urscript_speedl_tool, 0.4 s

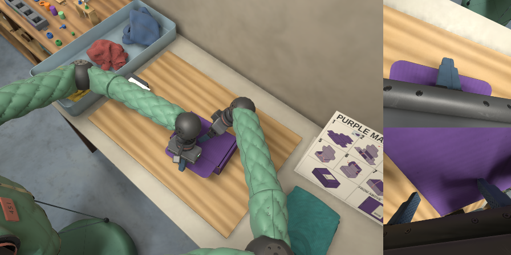R 55 1012 540, -51 86 8, -53 -24 -82, 110. L -50 1001 380, -12 94 -32, -85 7 53, 0. Base. Camera 1108, -1 88 48, 100 1 0

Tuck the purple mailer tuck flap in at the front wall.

speedl(in_tool([0.003, 0.010, 0.002, 0.00, -0.01, 0.02]), a=5) # right
rq_move(0) # right
speedl(in_tool([-0.005, 0.003, 0.009, -0.01, 0.00, 0.02]), a=5) # left
rq_move(255) # left
set_base([0.000, 0.000, 0.000])
